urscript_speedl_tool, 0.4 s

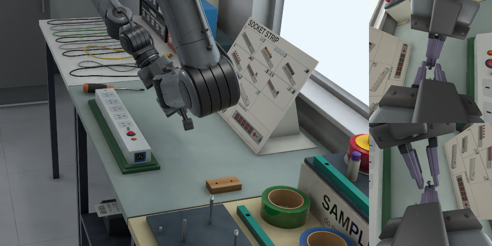R 26 678 1457, 14 66 74, 81 -50 29, 2. L 8 665 1480, 58 66 -48, -81 50 -29, 24. Base. Camera 786, 2 44 90, 100 -5 0

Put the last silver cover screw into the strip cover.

speedl(in_tool([0.000, 0.000, 0.000, 0.00, 0.00, 0.00]), a=5) # right
rq_move(255) # right
speedl(in_tool([0.000, -0.001, -0.002, 0.00, 0.00, 0.00]), a=5) # left
rq_move(255) # left
set_base([0.000, 0.000, 0.000])
